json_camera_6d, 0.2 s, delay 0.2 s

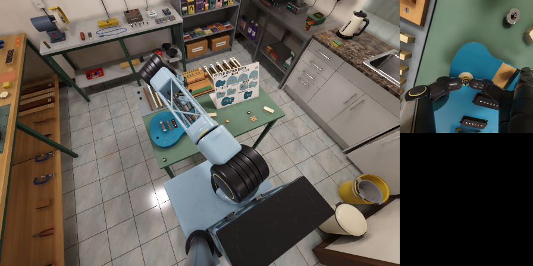R -123 -201 1336, 6 54 84, 73 55 -41, 12, tips 0 -20 157, 30 118 163, 0 15 160, -30 113 166. Camera 1117, 0 -49 -87
{"arm": {"position": [-0.123, -0.201, 1.336], "rotation": [0.679, -0.635, 0.368, 0.732, 0.548, -0.405], "gripper": 0.012, "thumb": [0.000, -0.020, 0.157], "index": [0.030, 0.118, 0.163], "middle": [0.000, 0.015, 0.160], "ring": [-0.030, 0.113, 0.166]}}

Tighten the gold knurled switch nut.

{"arm": {"position": [-0.124, -0.200, 1.336], "rotation": [0.787, -0.535, 0.308, 0.615, 0.641, -0.459], "gripper": 0.014, "thumb": [0.000, -0.021, 0.158], "index": [0.030, 0.118, 0.163], "middle": [0.000, 0.016, 0.160], "ring": [-0.030, 0.113, 0.166]}}
